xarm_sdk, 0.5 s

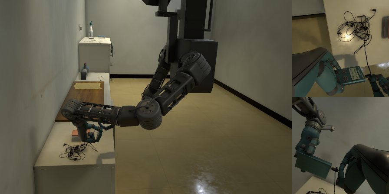R 480 71 155, 75 19 -64, 66 -6 75, 0, tips 17 40 106, 20 51 107, 7 44 67, -10 41 60. L 488 163 153, -80 -47 -38, -37 -10 92, 23, tips 6 -23 123, 14 -77 125, 6 -45 62, -10 -43 56. Base. Camera 452 1412 715, -15 -95 -28, -99 15 4
right.set_servo_cartesian([479.9, 71.4, 155.2, 130.3, -9.8, 96.4])
right.set_gripper_position(0)
right.move_thumb(17.0, 39.5, 105.9)
right.move_index(19.9, 51.0, 106.8)
right.move_middle(6.6, 43.7, 67.4)
right.move_ring(-9.8, 41.3, 59.8)
left.set_servo_cartesian([488.4, 163.3, 153.2, 112.3, -5.3, -61.8])
left.set_gripper_position(203)
left.move_thumb(6.1, -23.0, 122.7)
left.move_index(13.5, -76.6, 125.1)
left.move_middle(6.4, -45.2, 62.3)
left.move_ring(-10.0, -43.3, 55.7)
base.move(0.0, 0.0, 0.0)

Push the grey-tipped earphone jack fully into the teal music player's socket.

right.set_servo_cartesian([478.5, 79.6, 153.8, 130.4, -9.8, 96.7])
right.set_gripper_position(1)
right.move_thumb(17.4, 41.0, 105.4)
right.move_index(20.1, 49.9, 107.2)
right.move_middle(6.6, 43.8, 67.1)
right.move_ring(-9.8, 41.3, 60.2)
left.set_servo_cartesian([486.7, 155.2, 154.5, 112.0, -5.9, -62.0])
left.set_gripper_position(42)
left.move_thumb(19.2, -64.4, 105.5)
left.move_index(23.6, -26.5, 100.8)
left.move_middle(6.4, -44.9, 63.1)
left.move_ring(-10.0, -43.1, 55.4)
base.move(0.0, 0.1, 0.0)
